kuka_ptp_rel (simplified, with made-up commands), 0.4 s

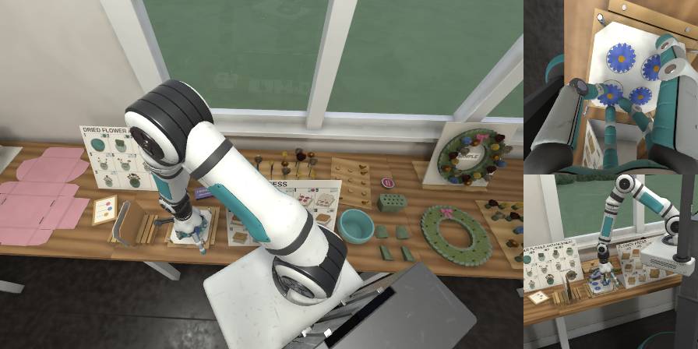R joints -28 44 120 0 16 101, 435 201 73, 0 0 -100, 29 -96 0, 28, tips 0 -22 146, 94 -30 142, 13 18 146, -14 18 146, -94 -30 142. Torso joints 807. Base. Camera 4 151 942, 49 -30 -82, -52 -86 0

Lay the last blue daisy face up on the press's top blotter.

PTP_REL {A1 0.27, A2 -0.06, A3 0.15, A4 0.02, A5 -0.09, A6 -0.29}
GRIP(13.6)
